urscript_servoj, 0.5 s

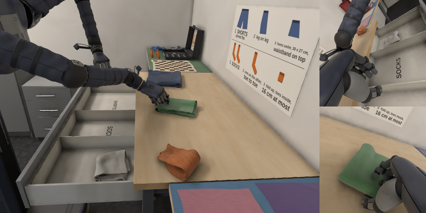R joints 62 -5 -90 51 6 -63 111, 690 81 166, 37 17 -91, 88 -38 29, 30, tips 15 16 124, 15 79 125, 6 44 75, -10 41 66, -21 39 59. L joints -45 133 -11 123 59 32 13, 372 248 246, 10 -24 -97, -37 89 -26, 25, tips 15 -26 125, 21 -67 126, 4 -67 126, -13 -67 122, -27 -70 109. Torso joints 758. Base. Camera 567 -874 624, 11 89 -45, 99 -10 4
servoj([1.0780, -0.0948, -1.5688, 0.8986, 0.1109, -1.0925, 1.9299]) # right
rq_move(175) # right
set_thumb([0.015, 0.016, 0.124]) # right
set_index([0.015, 0.079, 0.125]) # right
set_middle([0.006, 0.044, 0.075]) # right
set_ring([-0.010, 0.041, 0.066]) # right
set_little([-0.021, 0.039, 0.059]) # right
servoj([-0.7795, 2.3205, -0.1950, 2.1446, 1.0299, 0.5511, 0.2236]) # left
rq_move(188) # left
set_thumb([0.015, -0.026, 0.125]) # left
set_index([0.021, -0.067, 0.126]) # left
set_middle([0.004, -0.067, 0.126]) # left
set_ring([-0.013, -0.067, 0.122]) # left
set_little([-0.027, -0.070, 0.109]) # left
set_torso([0.758])
set_base([0.000, 0.000, 0.0000])

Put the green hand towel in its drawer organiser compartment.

servoj([1.0738, -0.1002, -1.5690, 0.8778, 0.1093, -1.0762, 1.9312]) # right
rq_move(192) # right
set_thumb([0.015, 0.020, 0.124]) # right
set_index([0.015, 0.075, 0.125]) # right
set_middle([0.007, 0.044, 0.075]) # right
set_ring([-0.010, 0.041, 0.065]) # right
set_little([-0.021, 0.039, 0.060]) # right
servoj([-0.7819, 2.3231, -0.1930, 2.1413, 1.0295, 0.5533, 0.2276]) # left
rq_move(187) # left
set_thumb([0.015, -0.026, 0.124]) # left
set_base([0.000, 0.000, -0.0001])
